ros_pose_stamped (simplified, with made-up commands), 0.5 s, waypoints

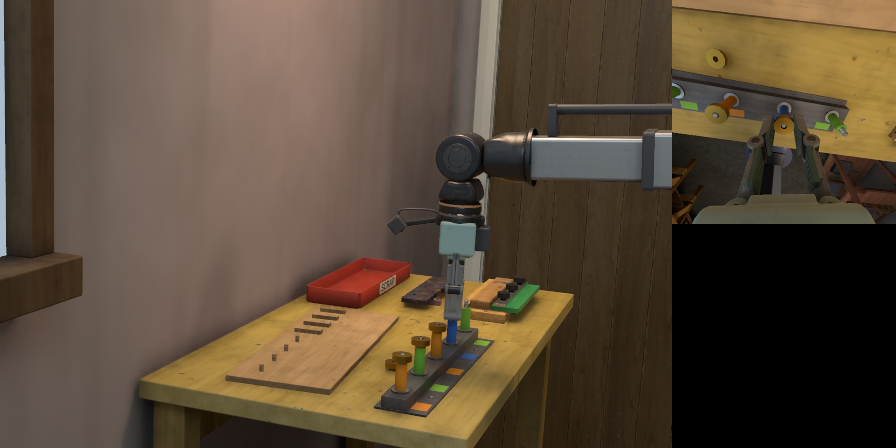R 778 4 853, 0 0 -100, 22 -98 0, 24. Camera 415 1450 1220, 35 -92 -17, -93 -37 4
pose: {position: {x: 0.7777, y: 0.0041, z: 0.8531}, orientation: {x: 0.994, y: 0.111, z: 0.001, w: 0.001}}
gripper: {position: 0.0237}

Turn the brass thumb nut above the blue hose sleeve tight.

pose: {position: {x: 0.7779, y: 0.0039, z: 0.8532}, orientation: {x: 0.890, y: 0.455, z: 0.001, w: 0.001}}
gripper: {position: 0.0339}
